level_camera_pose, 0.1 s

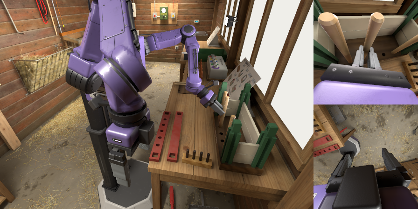R -56 310 254, 0 100 0, -34 0 -94, 94. L 335 497 717, 70 57 -44, -53 0 -85, 17. Base. Camera 638, -1 53 85, 100 2 0
R486578314500600500466500406094 L584624429570557456447500415017 B500500500

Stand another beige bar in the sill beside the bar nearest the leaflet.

L584624429570557457447500415000
